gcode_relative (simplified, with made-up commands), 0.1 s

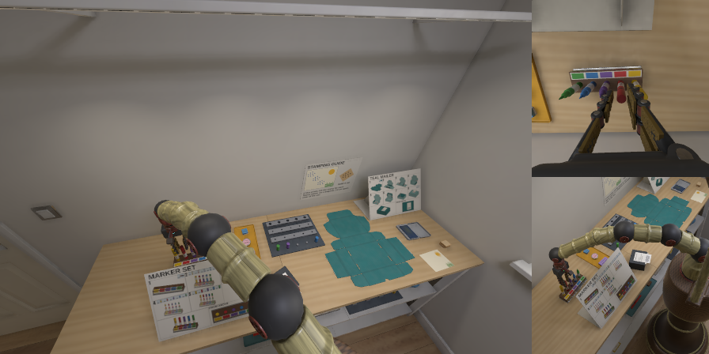R 742 363 138, 1 0 -100, 9 100 1, 28. Base. Camera 64 167 1017, 75 -28 -60, -35 -94 1

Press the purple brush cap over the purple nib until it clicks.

G91 G1 X0.1 Y0.0 Z8.1
